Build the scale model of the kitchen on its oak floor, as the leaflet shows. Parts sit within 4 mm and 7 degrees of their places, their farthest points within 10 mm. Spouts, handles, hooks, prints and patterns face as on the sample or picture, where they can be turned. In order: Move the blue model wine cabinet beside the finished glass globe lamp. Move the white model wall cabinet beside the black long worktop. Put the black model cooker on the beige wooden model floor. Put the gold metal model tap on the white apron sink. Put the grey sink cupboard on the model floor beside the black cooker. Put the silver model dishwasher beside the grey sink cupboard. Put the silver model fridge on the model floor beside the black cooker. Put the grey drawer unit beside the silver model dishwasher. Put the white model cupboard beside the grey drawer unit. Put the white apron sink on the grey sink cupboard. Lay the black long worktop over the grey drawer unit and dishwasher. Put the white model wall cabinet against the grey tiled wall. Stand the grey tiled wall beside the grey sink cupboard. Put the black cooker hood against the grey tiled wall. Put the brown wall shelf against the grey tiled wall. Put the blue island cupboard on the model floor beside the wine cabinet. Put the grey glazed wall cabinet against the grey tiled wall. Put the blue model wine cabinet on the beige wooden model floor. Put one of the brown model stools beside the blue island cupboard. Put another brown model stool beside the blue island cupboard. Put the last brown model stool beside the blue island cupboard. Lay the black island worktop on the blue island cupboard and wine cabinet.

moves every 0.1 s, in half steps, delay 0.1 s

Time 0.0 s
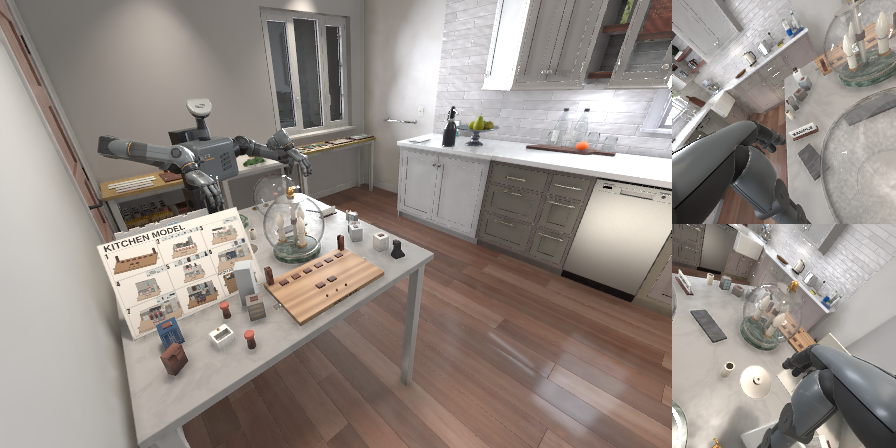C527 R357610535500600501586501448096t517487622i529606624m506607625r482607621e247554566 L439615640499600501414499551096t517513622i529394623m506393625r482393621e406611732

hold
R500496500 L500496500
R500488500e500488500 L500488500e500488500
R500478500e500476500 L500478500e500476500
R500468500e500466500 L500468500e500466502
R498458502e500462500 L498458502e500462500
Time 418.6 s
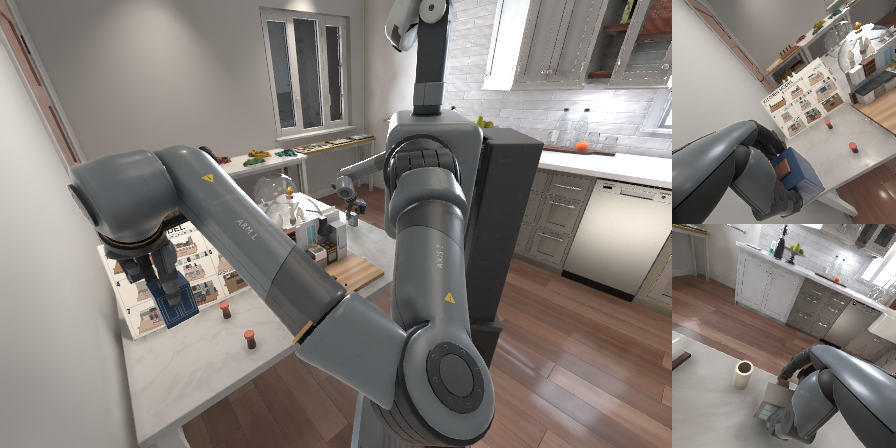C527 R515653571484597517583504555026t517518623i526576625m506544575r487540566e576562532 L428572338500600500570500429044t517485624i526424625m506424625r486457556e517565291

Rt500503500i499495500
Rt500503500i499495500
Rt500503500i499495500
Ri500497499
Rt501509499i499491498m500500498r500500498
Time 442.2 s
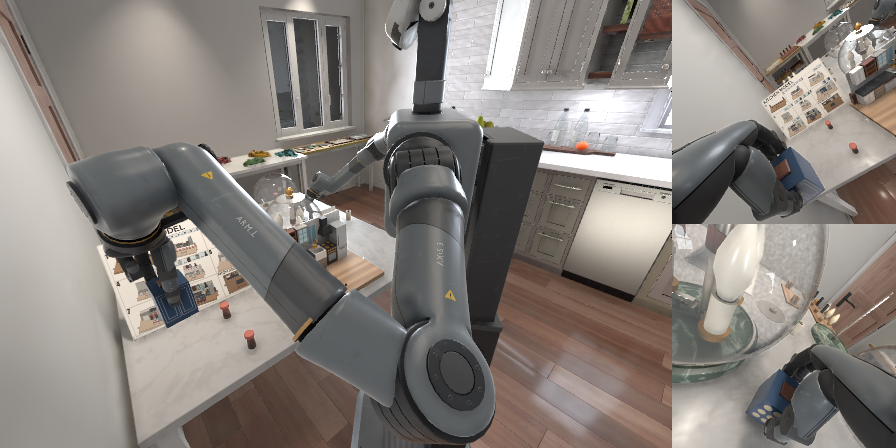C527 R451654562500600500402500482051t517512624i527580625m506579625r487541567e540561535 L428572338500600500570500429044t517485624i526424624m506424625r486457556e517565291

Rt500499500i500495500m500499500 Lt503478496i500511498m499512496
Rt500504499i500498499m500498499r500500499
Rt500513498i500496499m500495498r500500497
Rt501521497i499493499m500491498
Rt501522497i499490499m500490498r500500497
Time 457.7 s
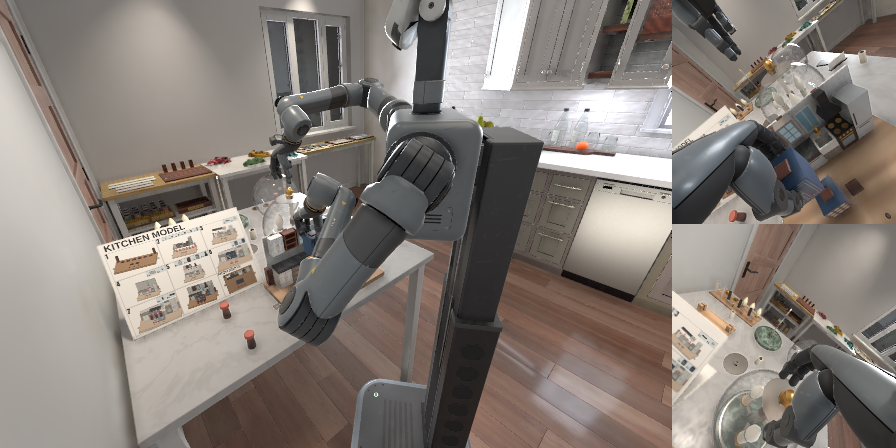C527 R447578495500600501436500577061t516508624i527585625m506586624r487540566e529512534 L477614449502600499564498423044t517485624i526424624m506424624r486457556e483592344

R502514498500500500500 L552576535502502498500
L535582522t501478496i500511498m499510498
L514580507
L502570500500500500500e511504489
L498552498
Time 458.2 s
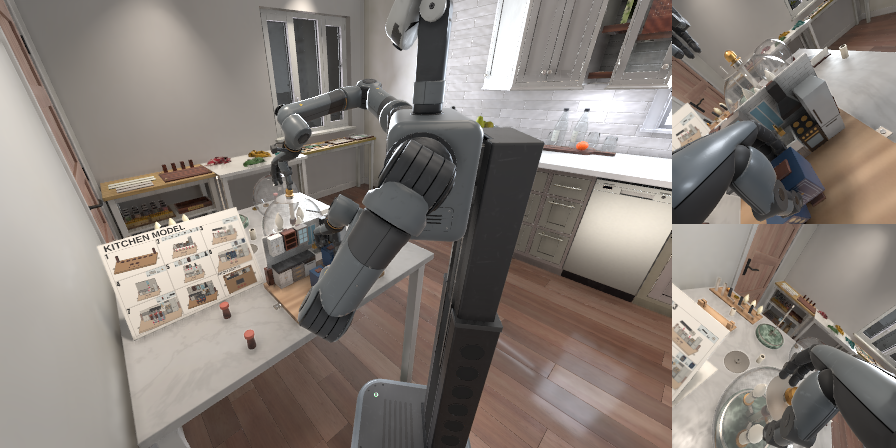C527 R447582495500600501436500577061t516508624i527585625m506586624r487540566e528512533 L488634458502600499563498422044t517485624i526424624m506424624r486457556e490598349

L498534498
L500520498
L500510500
L500504500
L500502500
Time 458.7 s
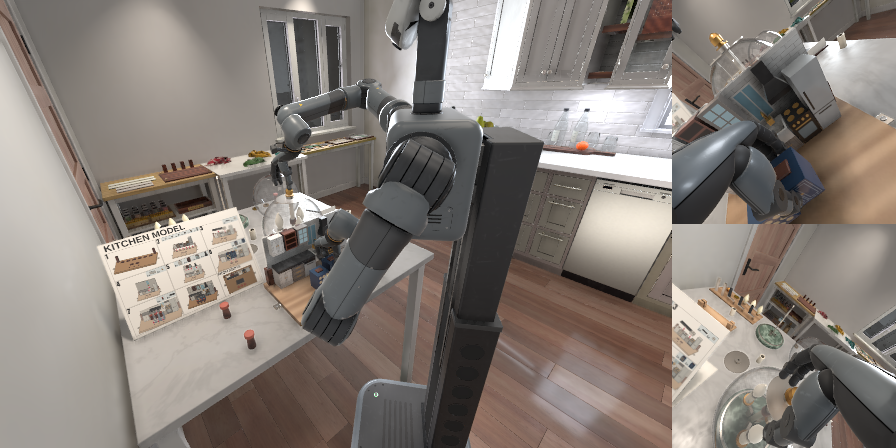C527 R447582495500600501436500577061t516508624i527585625m506586624r487540566e528512533 L488643457502600499563498422044t517485624i526424624m506424624r486457556e491599348

hold
hold
hold
L500500496500500502500
L498502492
L497502490498500502500
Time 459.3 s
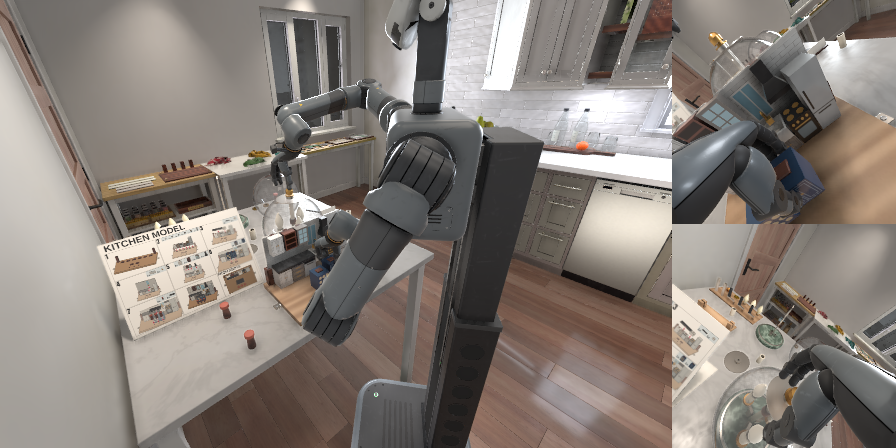C527 R447582495500600501436500577061t516508624i527585625m506586624r487540566e528512533 L488644457502600499563498422044t517485624i526424624m506424624r486457556e491599348

L498502494
L498504498
R500500500 L500508498
L500514498
L500518500
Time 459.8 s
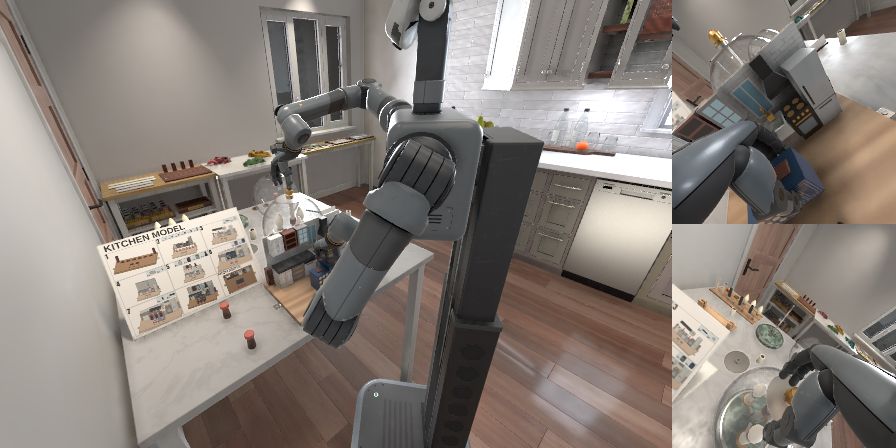C527 R447582495500600501436500577061t516508624i527585625m506586624r487540566e528512533 L487645456501600498563498422044t517485624i526424624m506424624r486457556e491599347

L502514500
L502510500
L500508500
hold
hold
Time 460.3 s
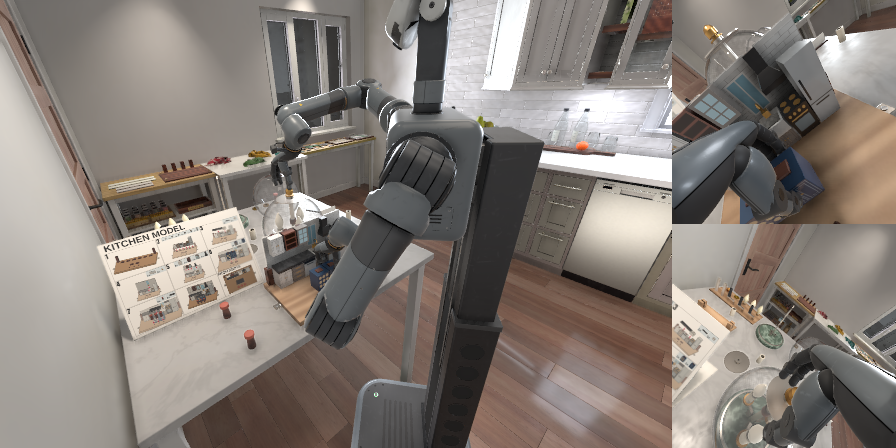C527 R447582495500600501436500577061t516508624i527585625m506586624r487540566e528512533 L487648456500600499563499422044t517485624i526425624m506424624r486457556e492599347

hold
Lt501489499i500505500m499505499
Lt500499500i500500501m500501500
L500506498t500501500i500499500m500499500
Lt500501500i500498500m500498500
L500506498t500501500i500498499m500498500
Lt500502500i500497500m500497500
Lt500507500i501492500m500492500r500502504
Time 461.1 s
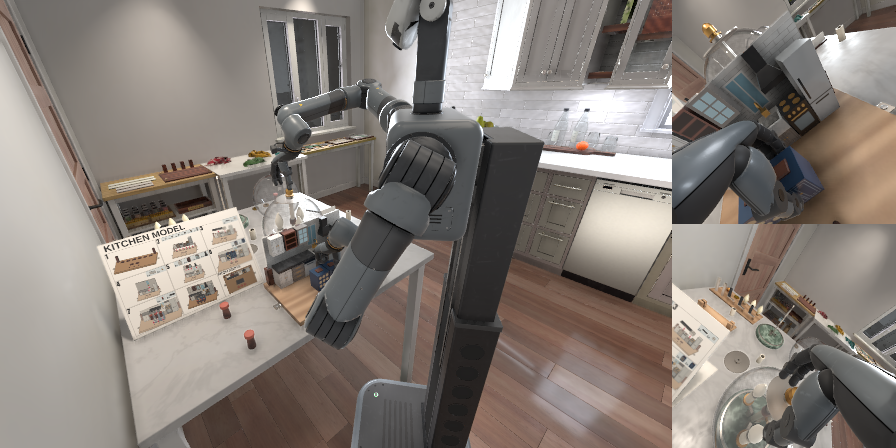C527 R447582495500600501436500577061t516508624i527585625m506586624r487540566e528512533 L487649456501600498563498422049t517488624i526422625m506422624r486457556e493599347

Lt500505500r500503506
Lr500503507
Lm500498500r500501506
L500484500i500499500r500500504
L502460502
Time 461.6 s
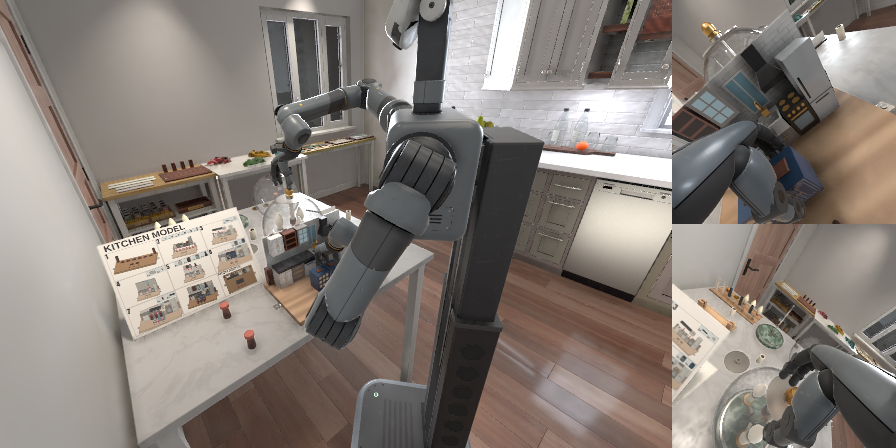C527 R447582495500600501436500577061t516508624i527585625m506586624r487540566e528512533 L487649456501600498563498422062t516493624i527414625m506414624r487460564e493599347

L494440494500502500500r500500501e480486493
L481430481502506500500r500500501e469476478
L461436460500512500500
L444454439500518500500
L431470426500522500500
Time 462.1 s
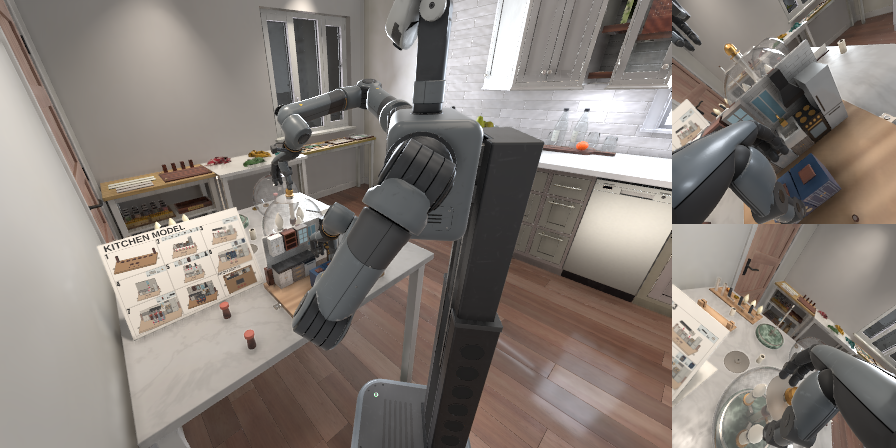C527 R447582495500600500436500577061t516508624i527585625m506586624r487540566e528512533 L483634451501600499559499419063t516493624i527414625m506414624r487460566e487594342

L427480420500524500500
L425486423502524500500
L425492423500524500500
L425496423500524500500e486410433
L425498425500524500500e488410443
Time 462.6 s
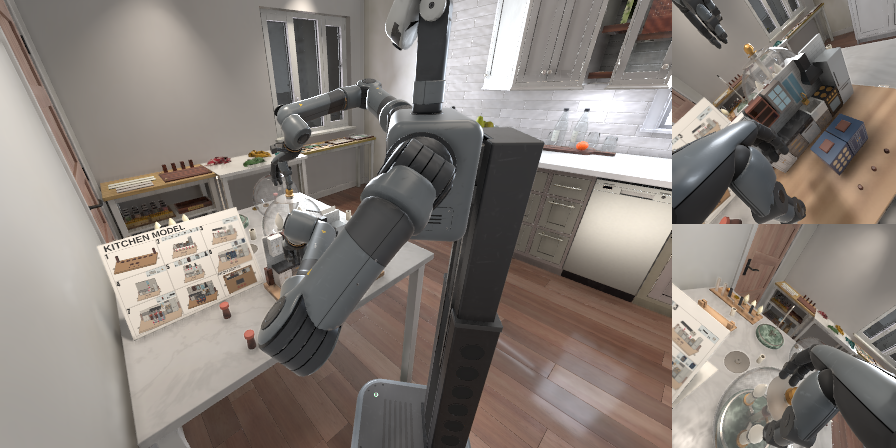C527 R447582495500600501436500577061t516508624i527585625m506586624r487540566e528512533 L464629430500600499539499408063t516493624i527414625m506414624r487460567e481576318

L425500423500524500500e491412454
L425502423500524500500e492416466
L425506421500522500500
L425510421500522500500
L429514424500522500500
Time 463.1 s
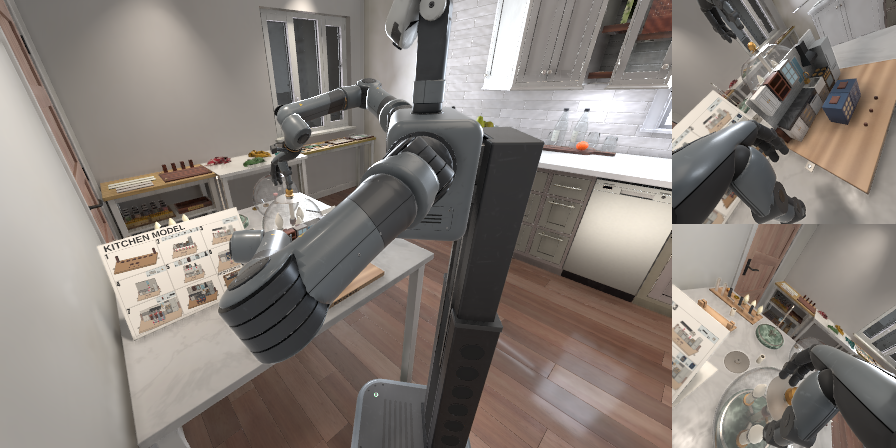C527 R447582495500600501436499577061t516508624i527585625m506586624r487540566e528512533 L443630409500600500518500402063t516493624i527414625m506414624r487460567e479552307

L431518430500522500500
L444522441500518500500
L463526460500514500500
L480526475498508500500
L491518489498504500500
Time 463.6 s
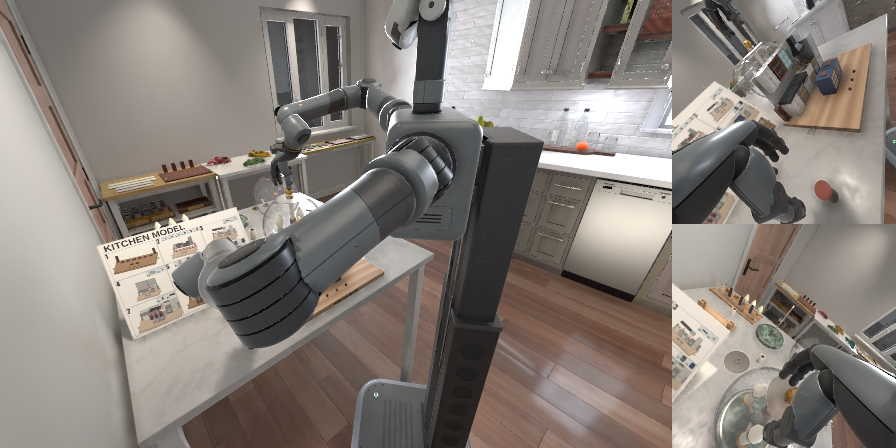C527 R447582495500600501436500577061t516508624i527585625m506586624r487540566e528512533 L427635391500600501500501400063t516493624i527414625m506414624r487460567e477549307

L498512496
hold
L502504500
hold
hold
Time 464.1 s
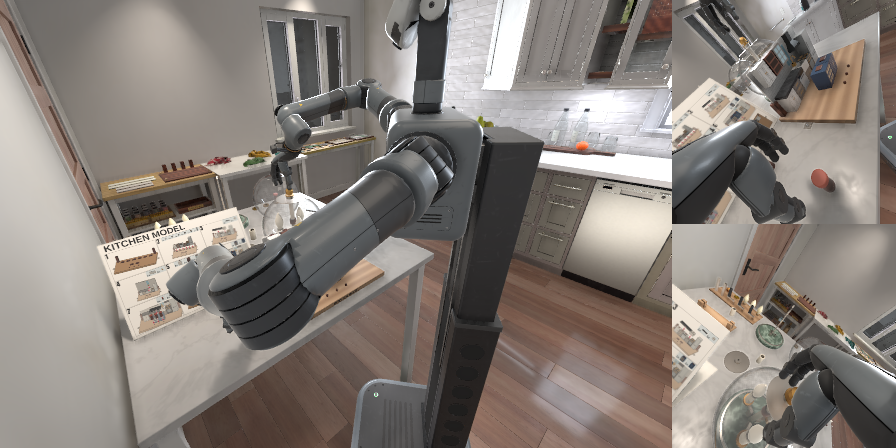C527 R447582495500600501436500577061t516508624i527585625m506586624r487540566e528512533 L425639390500600500498500400063t516493624i527414625m506414624r487460567e477550308

hold
hold
L500498502
hold
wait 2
L520514499t500495500i499505500m500505500
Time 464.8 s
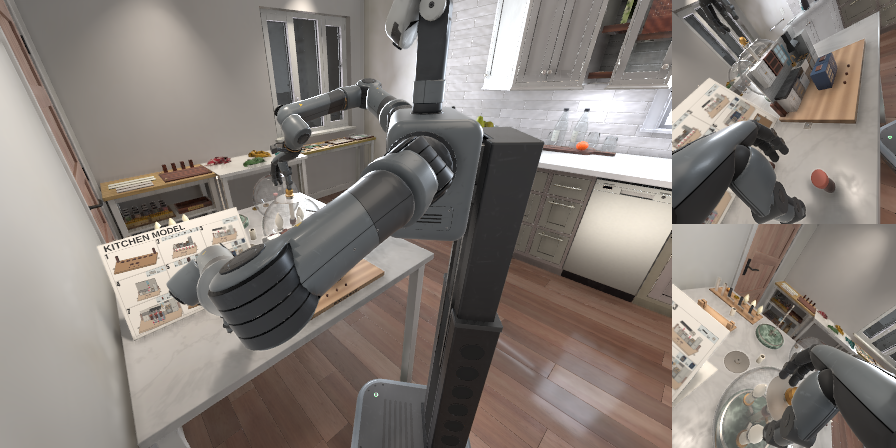C527 R447582495500600501436500577061t516508624i527585625m506586624r487540566e528512533 L425639390500600500498500400063t516493624i527414625m506414624r487460567e477550308

L536532498t500490500
L530548498t500495500i500505500m500505500
L516556499t500496500i500505500m500505500
L504548500t500497500i500505500m500505500
L500536498t500501500i500501500m500501500
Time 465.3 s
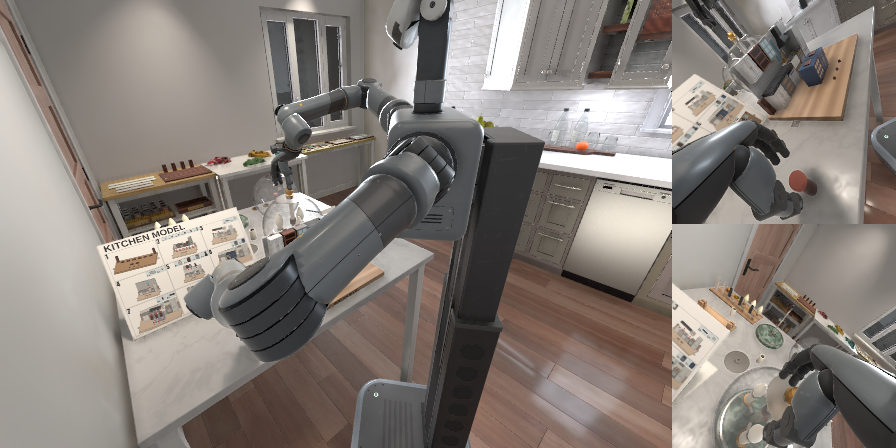C527 R447582495500600501436500577061t516508624i527585625m506586624r487540566e528512533 L431649390500600500498500400049t516486624i526421625m506421625r487460567e478555308

L500522500t501495500i500502500m500502500
L500510500t500499500m500501500
Lt500495500i500503500m500503500
Lt500499500i500501500m500501500
Lt500500499
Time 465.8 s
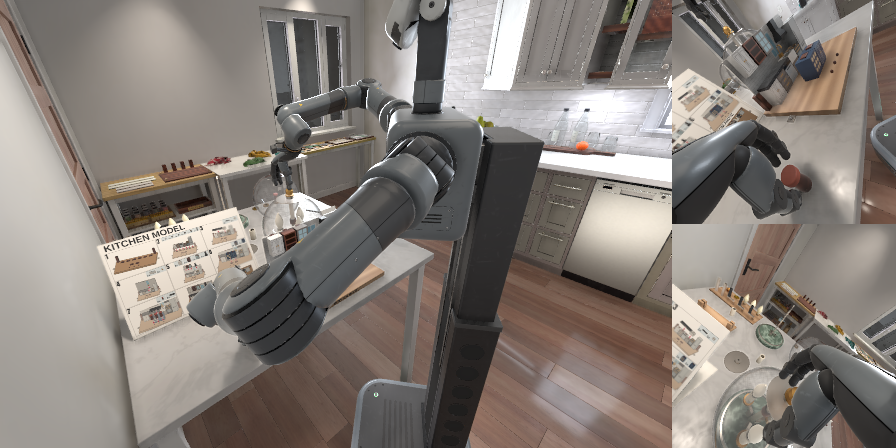C527 R447582495500600501436500577061t516508624i527585625m506586624r487540566e528512533 L431653390500600500498500400043t517483624i526424625m506424624r487460567e478558310

Lt500501500i500499500m500499500
Lt500498500i500503500m500503500
Lt500496500i500505500m500505500
Lt500495500
Lt500496500i500505500m500505500
Lt500496500i500505500m500505500
Lt500496500i500505500m500505500
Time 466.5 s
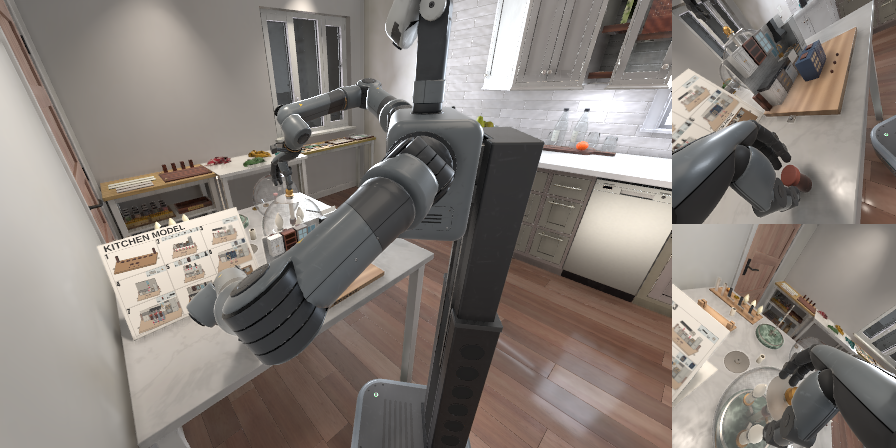C527 R447582495500600501436500577061t516508624i527585625m506586624r487540566e528512533 L431653390500600500498500400032t517478623i526429625m506429624r487460567e478558310

Lt500496500i500505500m500505500
Lt500496500i500505500m500505500
Lt500499500i500503500m500505500
Lt500501500i500500499m500505500
Li500499500m500505500
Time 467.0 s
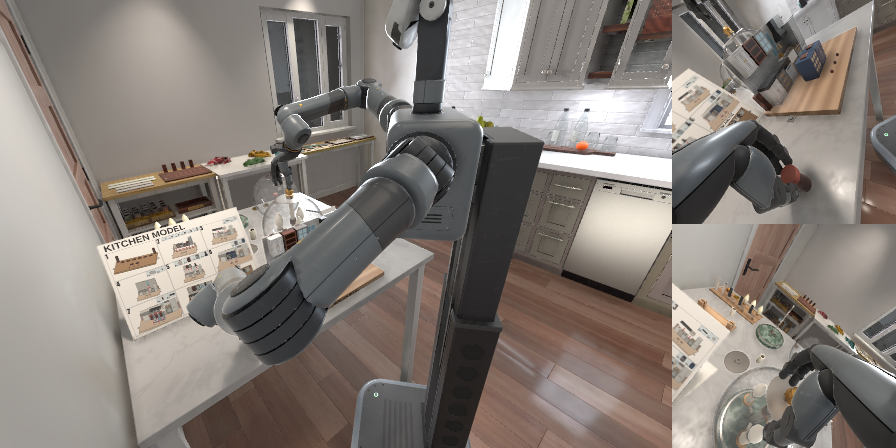C527 R447582495500600501436500577061t516508624i527585625m506586624r487540566e528512533 L431653390500600500498500400022t516474624i525435625m506438625r487460567e478558310

Lm500505500
Lt501494499i500502500m500501499
Lt501488498i500505499m500502498r500500498
Lt501488498m500503498r500500497
Li500505499m500505498
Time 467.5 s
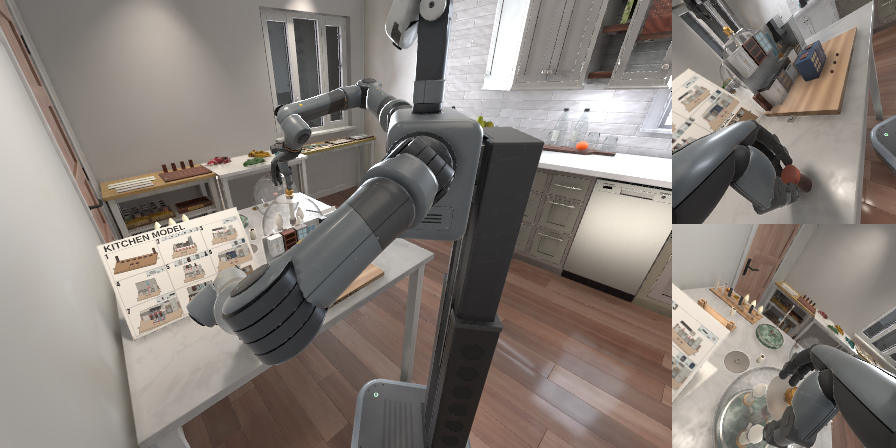C527 R447582495500600501436500577061t516508624i527585625m506586624r487540566e528512533 L431653390500600500498500400020t517474624i525435625m506440625r487460566e478558310

Lt501488497i500506498m500506497r500500497
Lt501486496i499508498m500507497r500500497
Lr500500497
L500498500r500500497
L502478500e498482494
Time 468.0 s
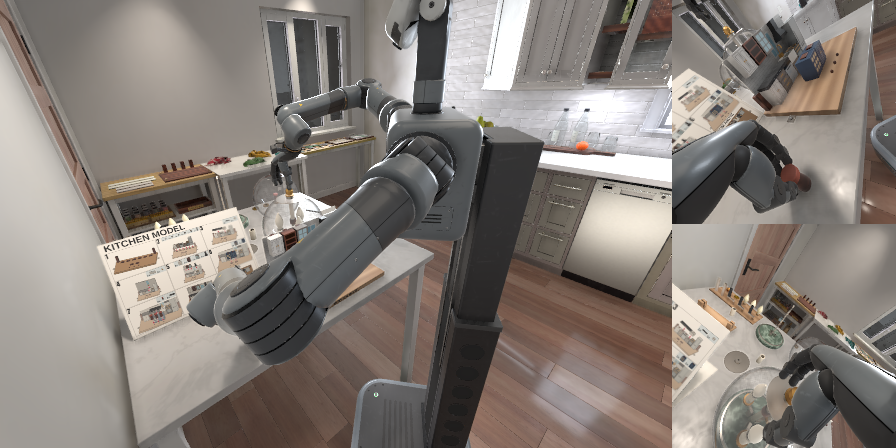C527 R447582495500600501436500577061t516508624i527585625m506586624r487540566e528512533 L431653390500600500498500400018t517472623i525435625m506441624r487460561e478558310

L504454504500502500500r500499497e499470488
L515438513500508500500e501466486
L530432526500514500500e501466488
L549440541500522500500r500499499e496472496
L566456554500530500500
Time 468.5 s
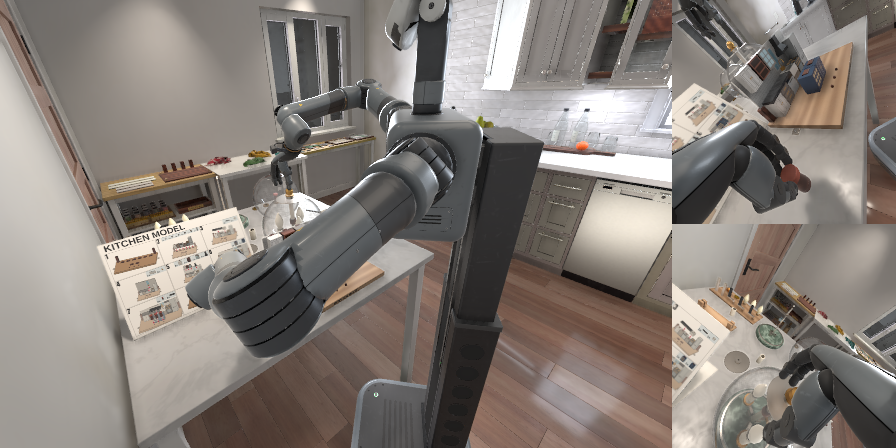C527 R447582495500600501436500577061t516508624i527585625m506586624r487540566e528512533 L434641393500600500492500400018t517472623i525435625m506441624r487459557e478551307

L572472562500534500500r500499499
L574482563500536498500r500499499
L574488561500534498500
L576494561500534500500
L576498563500536500500
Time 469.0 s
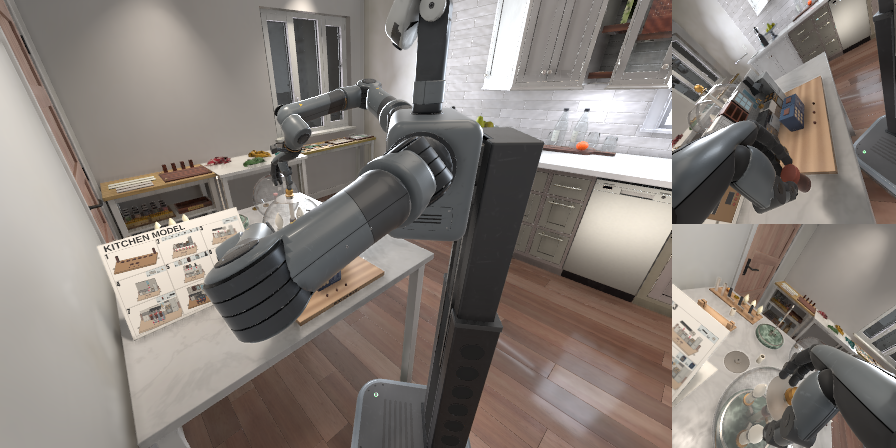C527 R447582495500600501436500577061t516508624i527585625m506586624r487540566e528512533 L454633409500600500462500407018t517472623i525435625m506441624r486457556e474551312

L574500563500534500500
L574504561500534500500e469520556
L574508559500534500500
L566512554500530500500
L557516547500526500500
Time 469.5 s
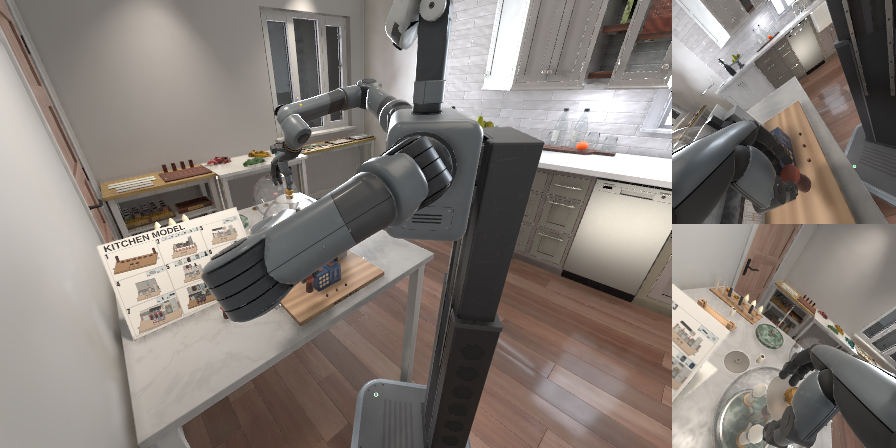C527 R447582495500600501436500577061t516508624i527585625m506586624r487540566e528512533 L474634426499600500434499425018t516472623i525435625m506441624r486457556e466558326

L542518533500520500500
L525518520500512500500
L515516511500506500500
L506512504
L502506502
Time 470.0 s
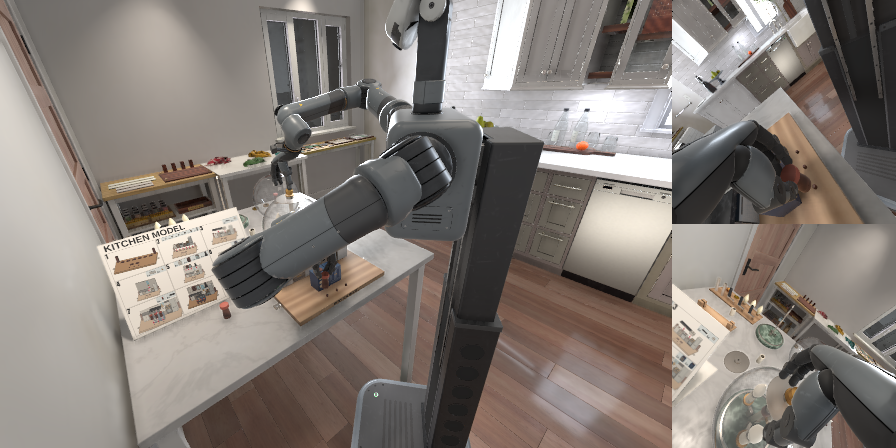C527 R447582495500600501436500577061t516508624i527585625m506586624r487540566e528512533 L484639434499600499423499437018t517472623i525435625m506441624r486457556e464563336

L500504500
hold
hold
hold
L502518498500500498500
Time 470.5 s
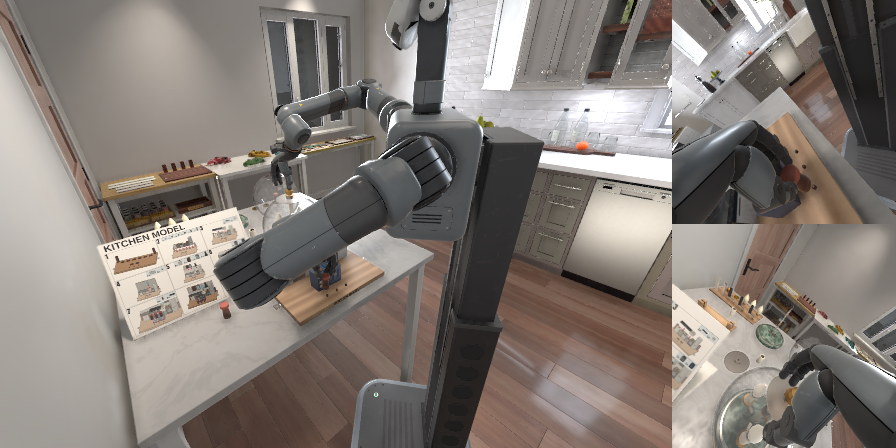C527 R447582495500600501436500577061t516508624i527585625m506586624r487540566e528512533 L484640434499600499423499437018t517472623i525435625m506441624r486457556e464564337

L502536498498500496500
L502534498
L502520500
L500512500
L500508500
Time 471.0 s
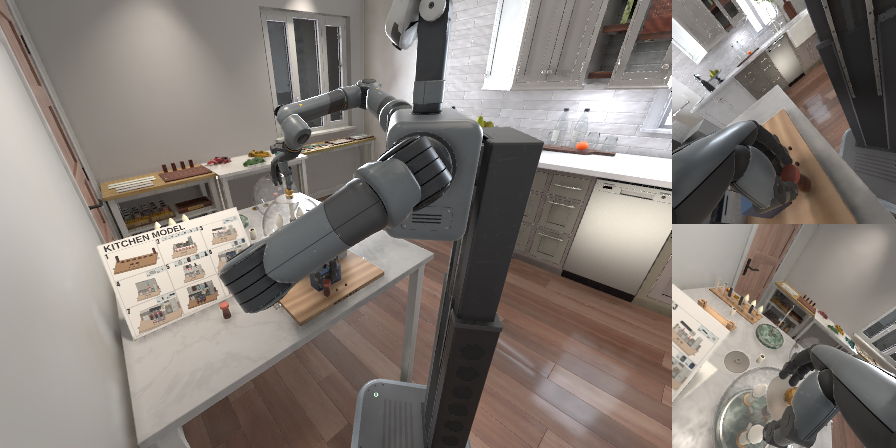C527 R447582495500600501436500577061t516508624i527585625m506586624r487540566e528512533 L485646434501600498423500437018t516472623i525435625m506441624r486457556e465567338

L500506500
L500504502
L500504502
L500504502
L500506500
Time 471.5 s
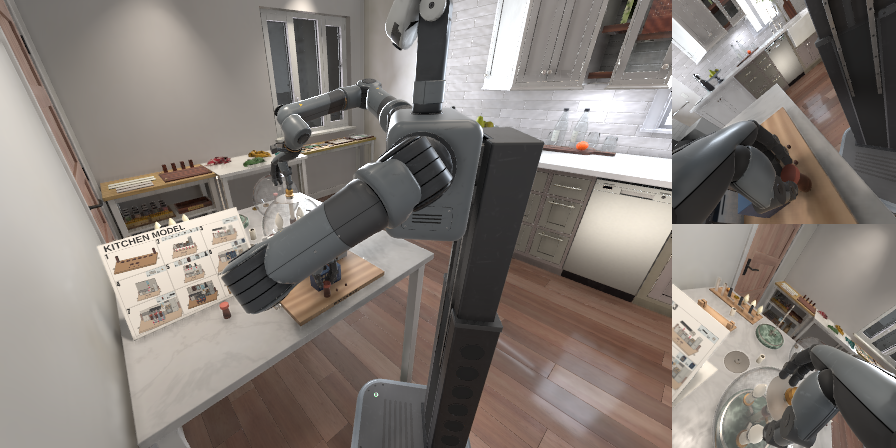C527 R447582495500600501436500577061t516508624i527585625m506586624r487540566e528512533 L484648434501600498423499437018t517472623i525435625m506441624r486457556e465568339

L500508500
L500508500
L500510498t501485496i499509497
Lt501482495i499510497m500507497
Lt502480494i499510497m500508497
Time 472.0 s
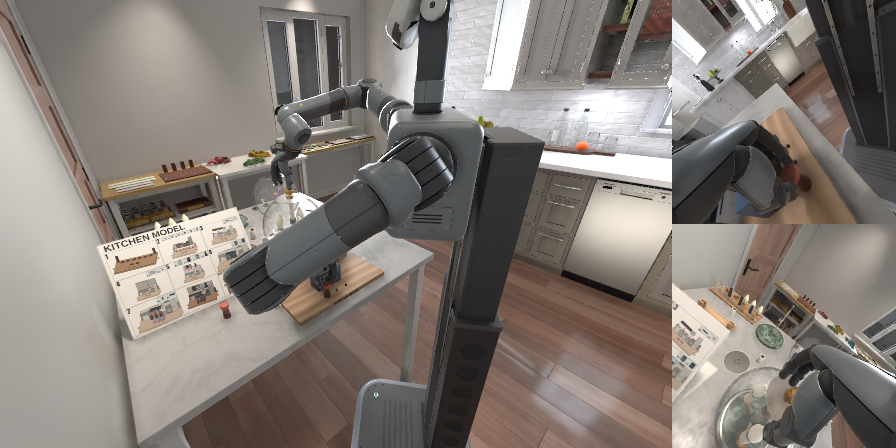C527 R447582495500600501436499577061t516508624i527585625m506586624r487540566e528512533 L485649434501600499422500437017t516473623i525436624m506442624r486457556e465569339

L500508500
Lm500507497
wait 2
L500504500t501490498i500505499m500504499
L500502500t500500499i500501500m500500501
L500502502t500501500i500499500m500499500
Lt500501500i500498500m500498500
Lt500501500i500497500m500497499
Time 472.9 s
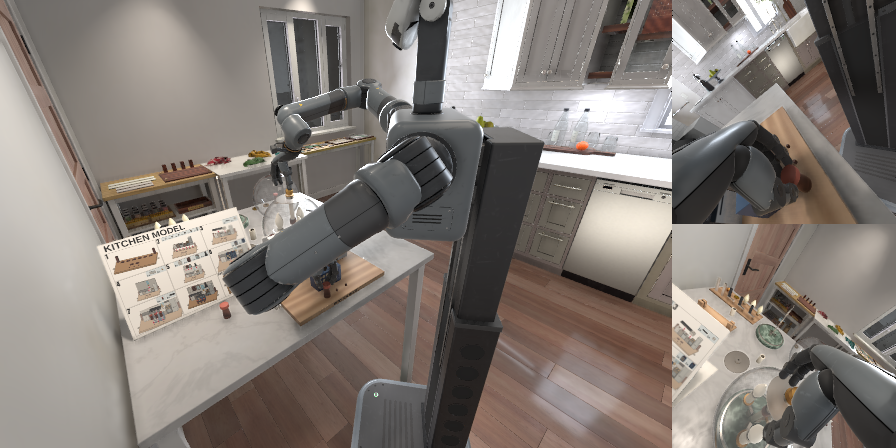C527 R447582495500600501436500577061t516508624i527585625m506586624r487540566e528512533 L485649434501600499423500437020t516475623i525436625m506441624r486457556e465569339

Lt500502500i500497500m500497500
Lt500508500i501492500m500487500r500501504
L500496500t501508500i501491500m500485501r500501505
L500476500t501505500r500501505
L496456498r500501506
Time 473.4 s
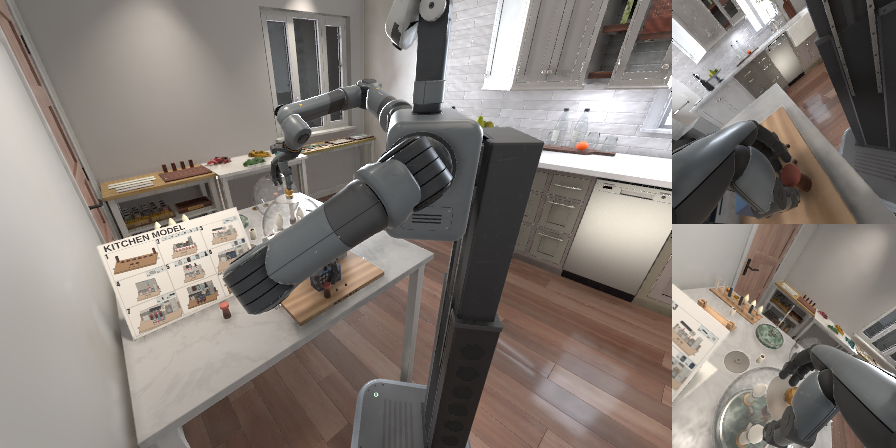C527 R447582495500600501436500577061t516508624i527585625m506586624r487540566e528512533 L485649434501600498423500437037t516481623i526427625m506429624r487458559e465569339

L478444495500494500500r500501505
L453442491500486500500r500501504e491462477
L427452487502480500500e494464474
L411468484500476500500e498472474
L403480484500472500500e501480480
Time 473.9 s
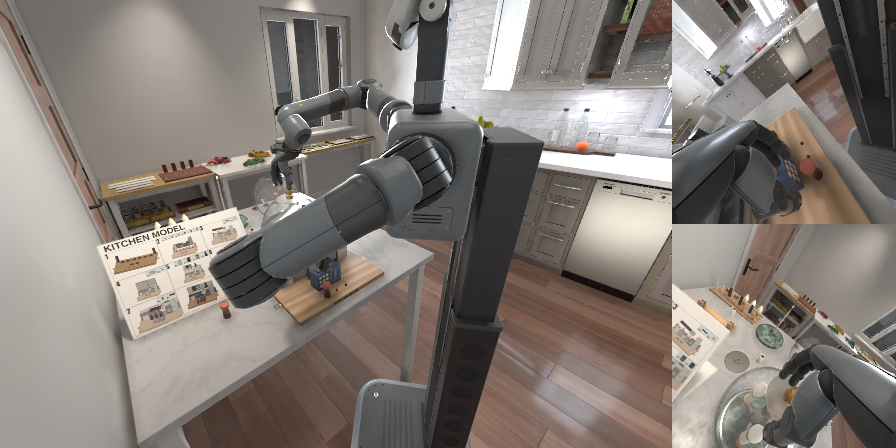C527 R447582495500600501436500577061t516508624i527585625m506586624r487540566e528512533 L475635432500600499429500430043t517483623i526424625m506424625r487460566e464561334

L401488484500472500500e503488484
L399492482500472500500e501490490
L399494482500472500500e500492494
L399496482500470502500e498494500
L399498482500470502500e498496502
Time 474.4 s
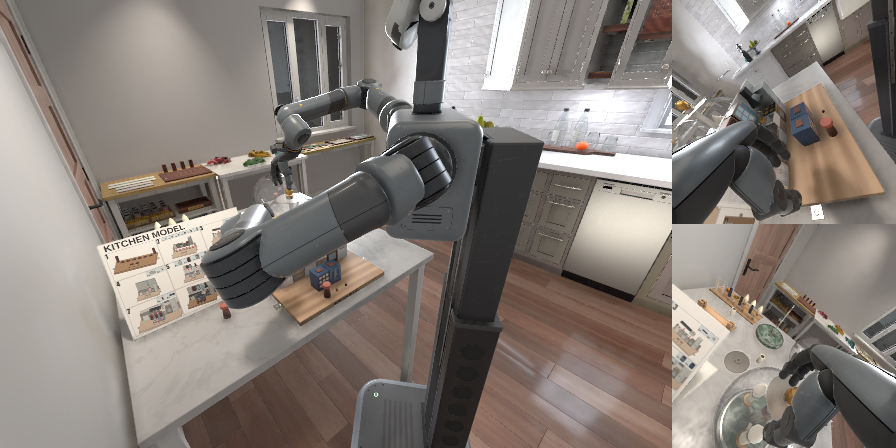C527 R447582495500600501436500577061t516508624i527585625m506586624r487540566e528512533 L448632428501600499450500414043t517483623i526424625m506424625r487460566e464557330

L399500484502472502500e495498510
L399502484502472500500
R500500500 L401504484500472500500
L401508484500470502500
L405512484500472502500
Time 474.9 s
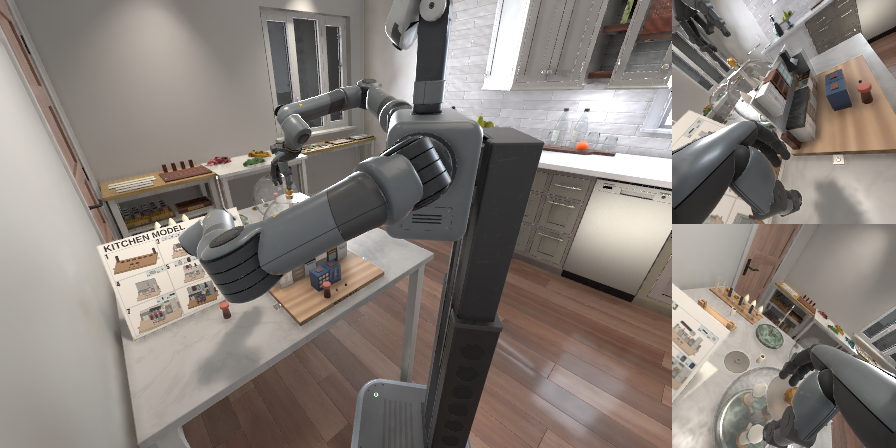C527 R447582495500600501436500577061t516508624i527585625m506586624r487540566e528512533 L422632424501600500473500404043t517483623i526424625m506424625r487460566e462557334

L415514485500476502500
L435518488500480502500
L455522491500486502500
L476518496
L490512499500498502500
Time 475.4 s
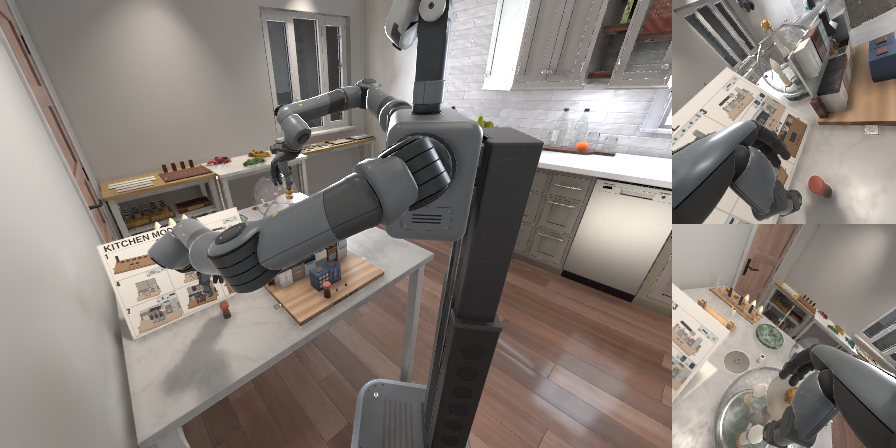C527 R447582495500600501436500577061t516508624i527585625m506586624r487540566e528512533 L399637420501600500496500400043t517483623i526424625m506424625r487460566e461560343

L498508500
L500504500500498500500
Le496492502
L500500500
hold
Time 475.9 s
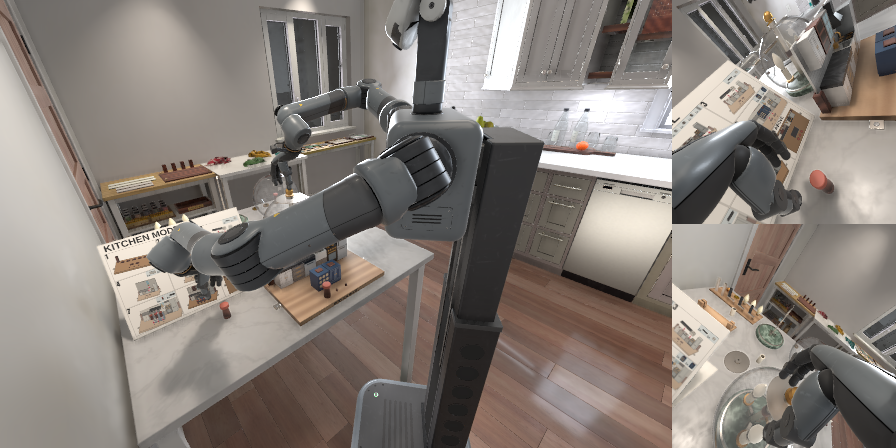C527 R447582495500600501436500577061t516508624i527585625m506586624r487540566e528512533 L398639420500600500498500400043t517483623i526424625m506424625r487460566e460561345

hold
L518516499
L534534498498500500500
L528550498
L512554499
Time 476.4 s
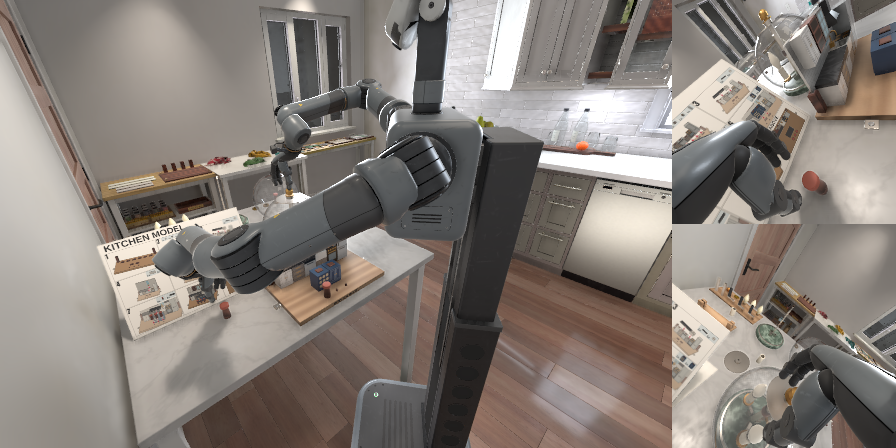C527 R447582495500600501436500577061t516508624i527585625m506586624r487540566e528512533 L401643419500600500498500400043t517483623i526424625m506424625r487460566e461562342

L504550500
L500536502
L500522502
L502510500
hold
